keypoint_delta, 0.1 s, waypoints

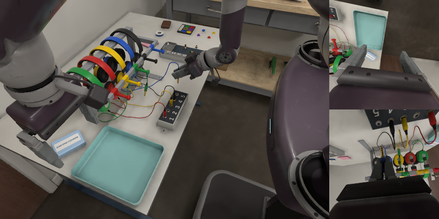R 42 512 623, -70 65 30, -38 1 -92, 11. L -176 319 203, 0 100 0, -41 0 -91, 94. Base. Camera 673, -1 76 65, 100 1 0

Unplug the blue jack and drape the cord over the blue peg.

R500483499495500491503500512 L500500500500500500500500500 B500500500
